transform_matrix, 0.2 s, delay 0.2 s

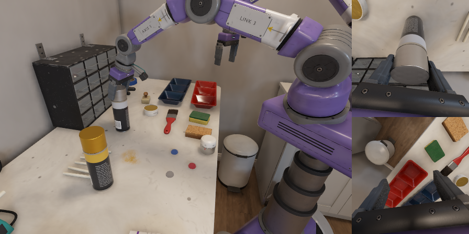R 481 23 1027, 2 0 -100, -11 99 0, 94. L 599 507 920, 31 18 -93, -50 87 0, 68. Camera -179 731 1267, 72 -48 -51, -54 -84 3
right matrix: -0.994 -0.112 0.018 0.481 -0.112 0.994 0.002 0.023 -0.018 0.000 -1.000 1.027; gripper: 0.094
left matrix: -0.809 -0.500 0.310 0.599 -0.465 0.866 0.183 0.507 -0.360 0.004 -0.933 0.920; gripper: 0.068

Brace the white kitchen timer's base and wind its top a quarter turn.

right matrix: -0.884 -0.464 0.057 0.465 -0.463 0.886 0.029 0.055 -0.064 -0.001 -0.998 1.013
left matrix: -0.814 -0.499 0.296 0.598 -0.469 0.866 0.173 0.507 -0.342 0.002 -0.940 0.918; gripper: 0.094
